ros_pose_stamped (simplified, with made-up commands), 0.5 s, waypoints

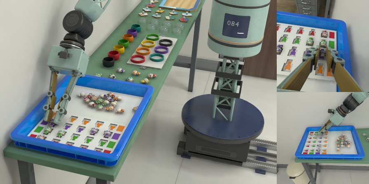R 1108 -524 42, 70 0 -72, 0 -100 0, 21. Camera 2162 66 847, -83 -23 -51, -28 96 3
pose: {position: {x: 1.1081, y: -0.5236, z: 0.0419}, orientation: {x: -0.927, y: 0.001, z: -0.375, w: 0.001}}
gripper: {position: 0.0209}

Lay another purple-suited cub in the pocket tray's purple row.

pose: {position: {x: 1.1080, y: -0.5233, z: 0.0456}, orientation: {x: -0.927, y: 0.001, z: -0.374, w: 0.000}}
gripper: {position: 0.0331}
